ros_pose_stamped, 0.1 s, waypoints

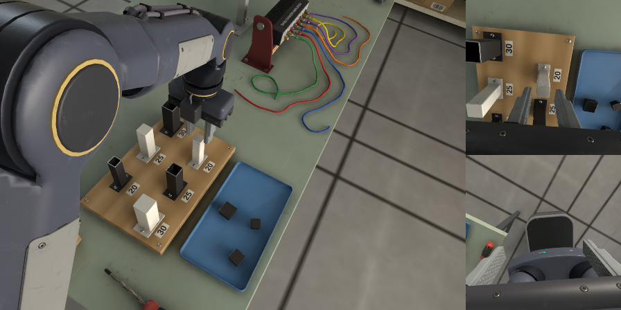R 375 41 360, 0 0 -100, 0 -100 0, 110. L 268 655 122, 0 0 -100, 83 -55 0, 32. Camera 241 248 626, 15 56 -81, 99 -9 12
right_pose: {position: {x: 0.3749, y: 0.0409, z: 0.3596}, orientation: {x: 1.000, y: 0.000, z: -0.001, w: 0.001}}
right_gripper: {position: 0.1100}
left_pose: {position: {x: 0.2680, y: 0.6548, z: 0.1219}, orientation: {x: -0.881, y: -0.472, z: 0.000, w: 0.001}}
left_gripper: {position: 0.0319}

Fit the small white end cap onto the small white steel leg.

right_pose: {position: {x: 0.3751, y: 0.0405, z: 0.3594}, orientation: {x: 1.000, y: 0.000, z: -0.001, w: 0.000}}
left_pose: {position: {x: 0.2663, y: 0.6500, z: 0.1579}, orientation: {x: -0.884, y: -0.467, z: -0.002, w: 0.003}}
